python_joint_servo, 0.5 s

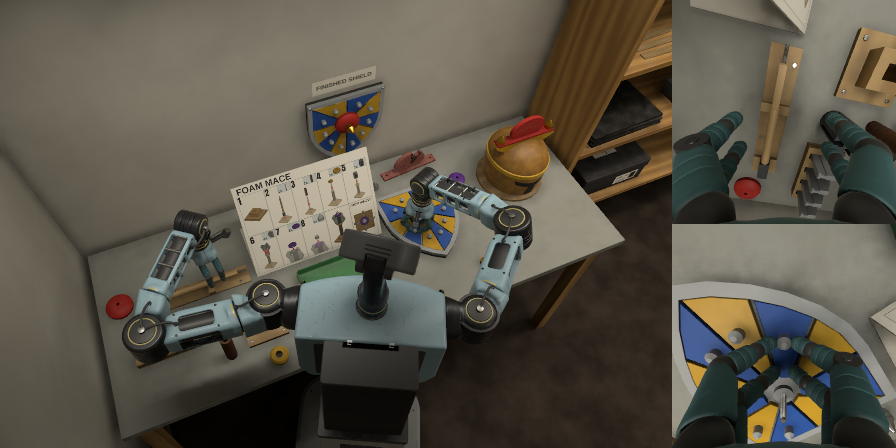R joints 93 29 -110 81 95 -72 -28, 530 -140 37, 0 0 -100, 20 98 0, 13, tips 19 -14 131, 19 15 131, -19 12 130, -19 -12 130. L joints 90 118 -88 129 -89 91 -131, 273 460 135, 1 0 -100, -79 -62 0, 86, tips 19 51 131, 19 -51 131, -19 -51 131, -19 51 131. Torso joints 618. Base. Camera -477 32 1515, 56 5 -83, 8 -100 0
right.servo_j([1.615, 0.511, -1.912, 1.412, 1.661, -1.262, -0.492])
right.gripper.move(0.013)
right.move_thumb(0.019, -0.014, 0.131)
right.move_index(0.019, 0.015, 0.131)
right.move_middle(-0.019, 0.012, 0.130)
right.move_ring(-0.019, -0.012, 0.130)
left.servo_j([1.567, 2.062, -1.531, 2.258, -1.546, 1.588, -2.278])
left.gripper.move(0.086)
left.move_thumb(0.019, 0.051, 0.131)
left.move_index(0.019, -0.051, 0.131)
left.move_middle(-0.019, -0.051, 0.131)
left.move_ring(-0.019, 0.051, 0.131)
torso.move(0.618)
base.move(0.000, 0.000, 0.000)

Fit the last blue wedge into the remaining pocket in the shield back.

right.servo_j([1.614, 0.511, -1.913, 1.413, 1.661, -1.261, -0.492])
right.gripper.move(0.022)
right.move_thumb(0.019, -0.019, 0.131)
right.move_index(0.019, 0.019, 0.131)
right.move_middle(-0.019, 0.018, 0.131)
right.move_ring(-0.019, -0.019, 0.131)
